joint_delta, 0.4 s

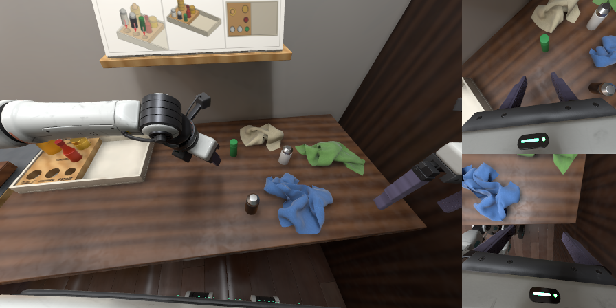R joints -2 127 -7 125 117 -63 26, 328 -388 958, 0 -1 -100, 0 -100 1, 128. L joints 87 39 -91 120 -119 77 59, 481 97 907, 44 -13 -89, -41 -91 -7, 66. Torso joints 337. Base. Head 3 49. Camera 148 4 1304, 66 3 -75, 5 -100 0

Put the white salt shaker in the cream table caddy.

R498499499500498502500500 L488369497393492468456500 T502 B500500500 E500499
